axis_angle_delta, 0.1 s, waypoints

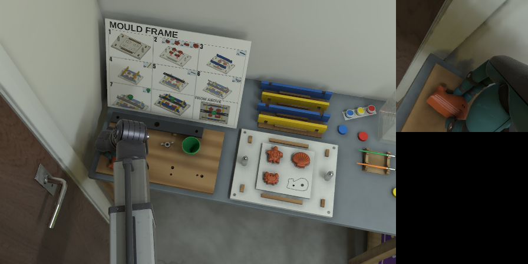R 604 247 20, 1 -16 -99, 19 97 -16, 30, tips 15 23 122, 24 67 123, 6 67 123, -8 30 73, -16 30 64. Base. Camera 165 -93 1318, 40 8 -92, 18 -98 -1

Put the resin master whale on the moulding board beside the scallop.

position: 0.0 0.0 0.0; rotation: 0.96 0.27 -0.11 0.4; gripper: 1.6; thumb: 0.2 2.2 -0.7; index: -0.1 -0.9 -0.2; middle: 0.0 -1.2 -0.4; ring: 0.0 -0.1 -0.4; little: 0.1 0.0 -0.4
base: 0.0 0.0 0.0
